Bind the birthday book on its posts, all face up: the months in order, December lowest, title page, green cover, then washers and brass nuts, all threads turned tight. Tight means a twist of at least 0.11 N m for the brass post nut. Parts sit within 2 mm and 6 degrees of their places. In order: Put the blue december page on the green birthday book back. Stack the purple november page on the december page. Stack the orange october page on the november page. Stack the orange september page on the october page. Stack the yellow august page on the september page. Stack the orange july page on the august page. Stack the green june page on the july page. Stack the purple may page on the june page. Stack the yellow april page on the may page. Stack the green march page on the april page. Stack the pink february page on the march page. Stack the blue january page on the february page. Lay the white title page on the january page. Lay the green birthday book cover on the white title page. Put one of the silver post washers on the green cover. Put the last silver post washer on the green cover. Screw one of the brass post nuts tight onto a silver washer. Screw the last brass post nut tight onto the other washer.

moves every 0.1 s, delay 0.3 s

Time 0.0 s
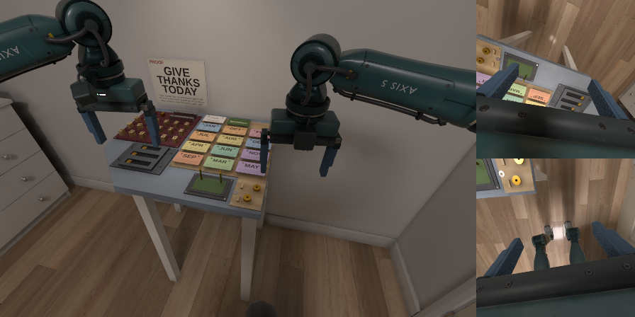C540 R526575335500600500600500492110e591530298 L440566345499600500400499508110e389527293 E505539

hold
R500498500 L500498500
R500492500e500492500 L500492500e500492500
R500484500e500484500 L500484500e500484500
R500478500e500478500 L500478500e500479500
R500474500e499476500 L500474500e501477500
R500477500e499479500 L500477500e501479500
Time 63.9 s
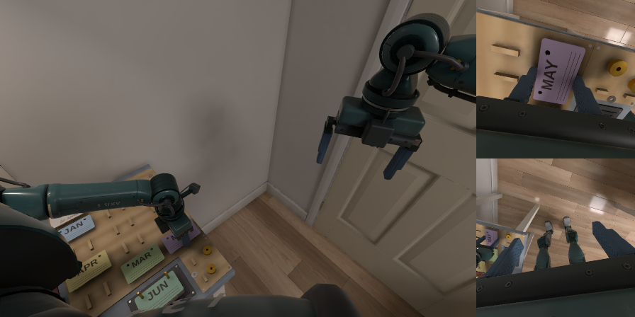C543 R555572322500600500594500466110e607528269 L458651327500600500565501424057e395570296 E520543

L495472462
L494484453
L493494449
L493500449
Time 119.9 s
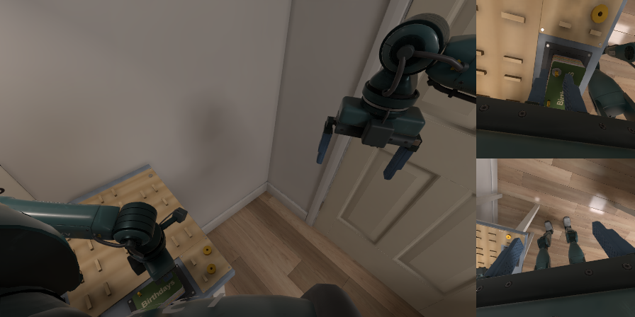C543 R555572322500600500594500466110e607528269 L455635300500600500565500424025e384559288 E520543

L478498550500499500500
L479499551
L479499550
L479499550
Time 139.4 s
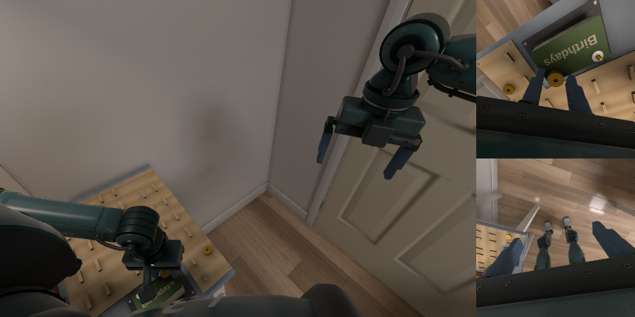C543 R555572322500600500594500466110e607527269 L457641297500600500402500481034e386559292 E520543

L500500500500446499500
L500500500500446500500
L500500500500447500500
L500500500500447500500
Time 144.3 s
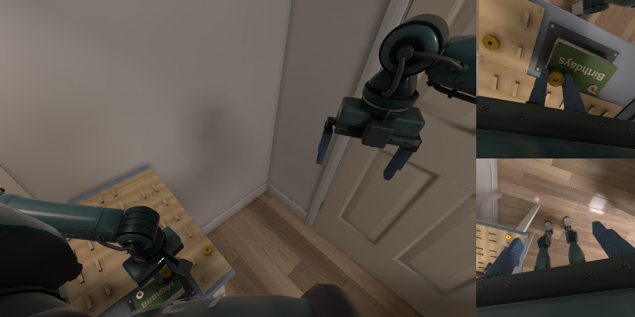C543 R555573322500600500594500466110e608527269 L457641297500600500421500439023e386560291 E520543

L500500499500554500500
L500500499500553500500
L500500499500553500500
L500500499500553500500
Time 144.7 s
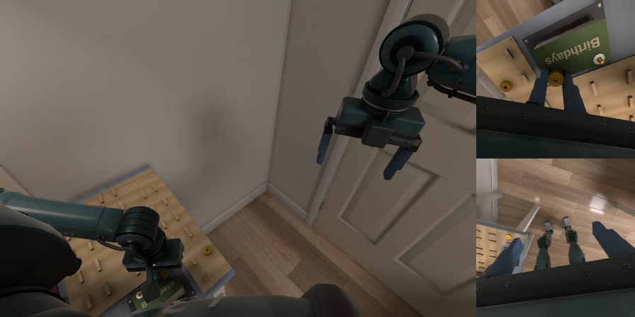C543 R555573322500600500594500466110e608527269 L457641297500600500401500513023e386559292 E520543

L500500500500554500500
L500500500500551501500
L500500500500532501500
L500500500500512500500
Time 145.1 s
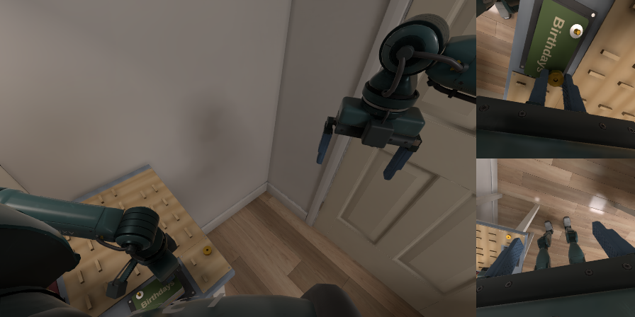C543 R555573322500600500594500466110e607527269 L457641297501600500439500579023e387558293 E520543

hold
hold
L500500500500500500511
hold
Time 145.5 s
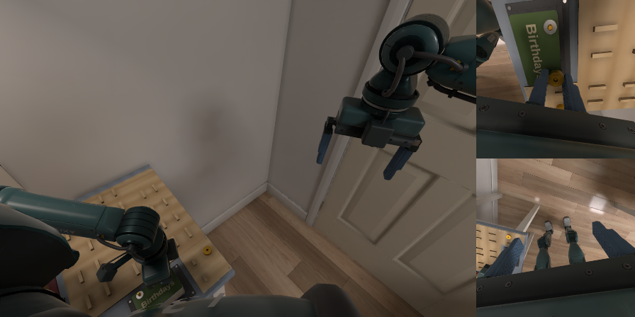C543 R555573322500600500594500466110e607527269 L457641297501600500464500593023e387558294 E520543

hold
hold
L500500500500496500500
L500500500500478500500
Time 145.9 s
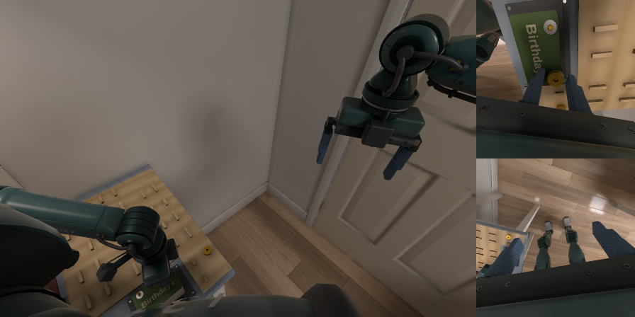C543 R555573322500600500594500466110e608527269 L457641297501600500464500593034e387558294 E520543

L500500500500459500500e499500500
L500500500500449500500
L500500500500446500500
L500500499500446500500
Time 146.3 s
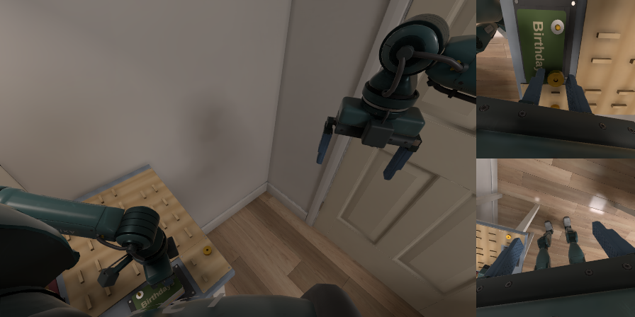C543 R555573322500600500594500466110e607528269 L457641297500600500437500578034e387558293 E520543

L500500500500447500500
L500500500500446500500
L500500500500446500500
L500500500500447500500
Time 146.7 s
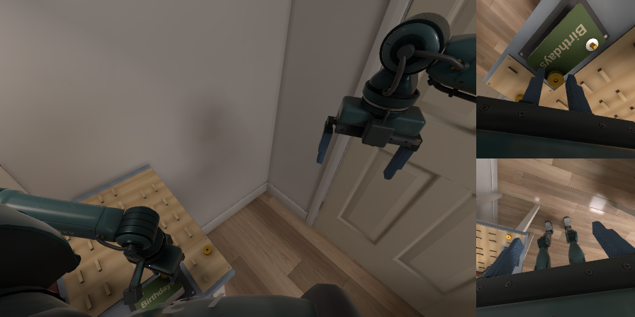C543 R555572322500600500594500466110e607527269 L457641297500600500401500511034e386559292 E520543

L500500500500447500500
L500500500500446500500
L500500500500446500500
L500500500500446500500
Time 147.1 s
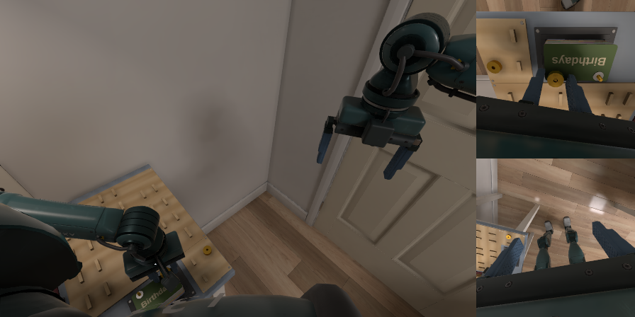C543 R555572322500600500594500466110e607527269 L457641297500600500422500437034e386561291 E520543

L500500500501447500500e499500499
L500500500501447500500
L500500500500446499500
L500500500500446499500
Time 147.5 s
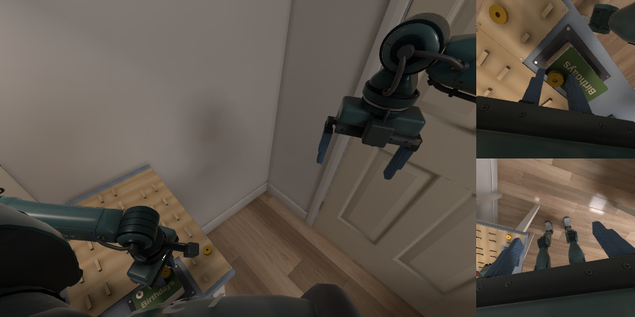C543 R555572322500600500594500466110e607527269 L457641297500600500489500401034e386562290 E520543

L499500500500446500500
L500500500500446500500
L500500500500446500500
L500500500500447500500
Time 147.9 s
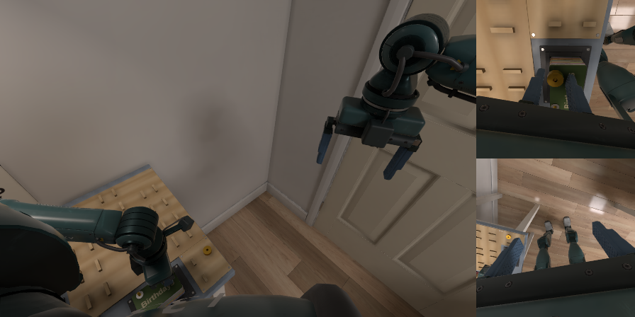C543 R555572322500600500594500466110e607527269 L456641297500600500562500422034e385563288 E520543

L500500500500446500500
L500500500500446500500
L500500500500446500500
L500501500500447500500e500504497
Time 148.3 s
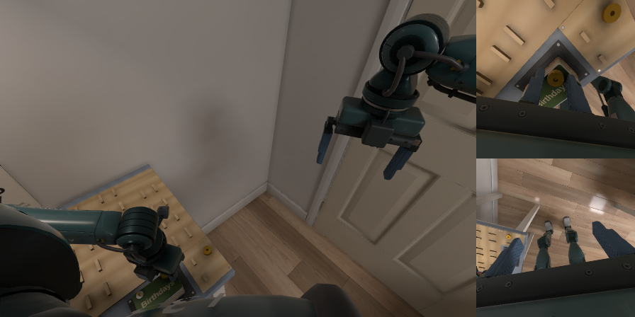C543 R555572322500600500594500466110e608527269 L456641297500600500599500489034e385565286 E520543

L500501500500447500500
L500500500500446499500
L500500499500450499500
L501500500500468500500
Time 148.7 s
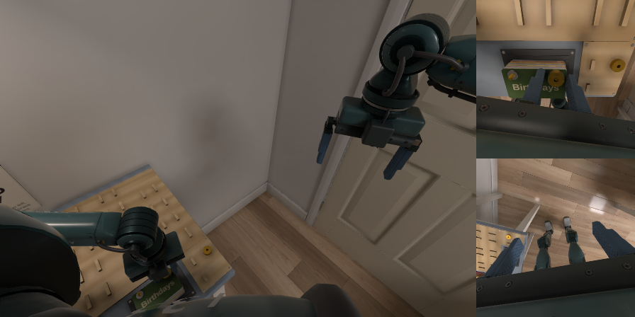C543 R555572322500600500594500466110e607527269 L456641297500600500578500563034e385567284 E520543

L501500500
L500500500500498500500
hold
hold
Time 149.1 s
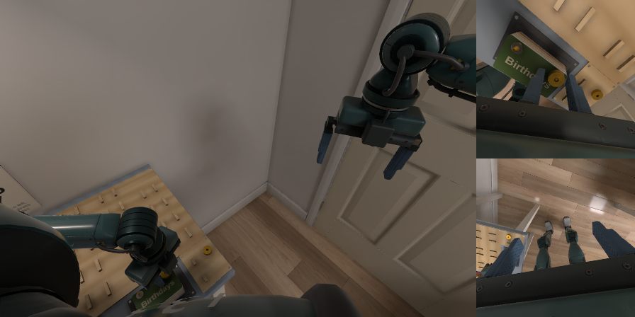C543 R555572322500600500594500466110e608527269 L457641297500600500540500592034e385569282 E520543

L500500500500500500466
hold
hold
hold
